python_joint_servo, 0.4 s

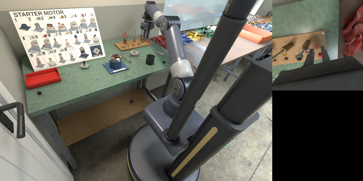R joints 16 62 20 0 98 -26, 681 -174 895, -1 0 -100, 17 -99 0, 25. Torso joints 353. Base. Camera -227 519 1353, 59 -43 -69, -51 -85 9
arm.servo_j([0.273, 1.088, 0.347, -0.004, 1.712, -0.445])
arm.gripper.move(0.025)
torso.move(0.353)
base.move(0.000, 0.000, 0.000)

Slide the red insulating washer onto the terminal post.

arm.servo_j([0.275, 1.078, 0.427, -0.002, 1.639, -0.448])
